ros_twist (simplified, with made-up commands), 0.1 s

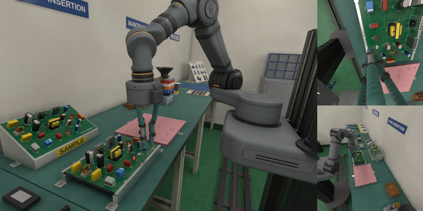R 376 201 76, -7 -5 -100, 84 53 -8, 16. Base. Camera 152 669 353, 36 -89 -28, -92 -39 5

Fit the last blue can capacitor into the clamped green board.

twist: {linear: {x: 0.047, y: -0.011, z: -0.050}, angular: {x: -0.05, y: 0.00, z: 0.98}}
gripper: {position: 0.012}
cmd_vel: {linear: {x: 0.000, y: 0.000}, angular: {z: 0.00}}
